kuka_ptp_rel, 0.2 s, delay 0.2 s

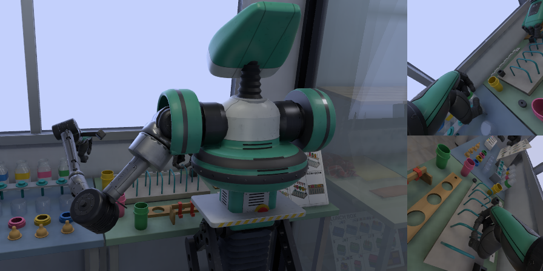R joints 80 24 -90 86 88 -57 -29, 473 41 99, 3 -15 -99, 5 99 -15, 0, tips 19 37 106, 20 53 108, 6 45 63, -10 43 56, -22 41 51. L joints -18 41 41 120 75 -66 -26, 415 421 195, 29 -10 -95, -90 31 -31, 6, tips 18 -32 106, 18 -63 108, 7 -43 74, -10 -40 66, -21 -39 60. Torso joints 290. Base. Camera -945 484 724, 89 -33 -31, -32 -94 6

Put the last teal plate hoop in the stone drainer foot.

R: PTP_REL {A1 -0.07, A2 -0.04, A3 -0.03, A4 -0.08, A5 -0.03, A6 0.06, A7 -0.05}
